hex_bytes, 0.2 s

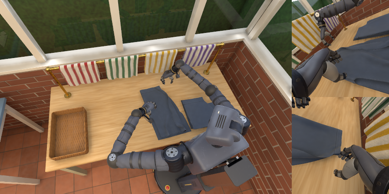R 228 1175 818, 19 98 -11, -98 20 7, 45, tips 15 17 124, 21 76 125, 4 77 125, -13 77 121, -27 79 109. L 89 1171 544, 26 96 15, -56 27 -79, 45, tips 15 -17 125, 21 -77 126, 4 -77 125, -13 -78 122, -27 -79 109. Base. Camera 1273, 3 87 50, 100 -3 0

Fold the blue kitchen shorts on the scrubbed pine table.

80185A8087998759298808008008008008008008008008008008008008008008006D77B67F07BD7DD6EC87E800800800800800800800800800800800800800800800800800800
